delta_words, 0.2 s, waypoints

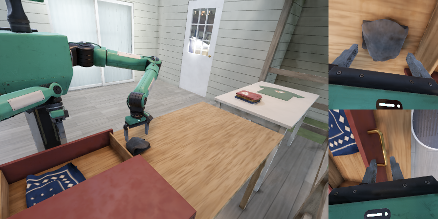R -447 474 629, 21 94 -26, -61 34 72, 30. L -111 516 719, -1 100 0, -78 -1 -62, 110. Base. Camera 1391, 3 44 90, 100 -7 0

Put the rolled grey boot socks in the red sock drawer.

R right 1 up 1 away 1 ccw 1 L right 2 down 27 near 1 B500499500
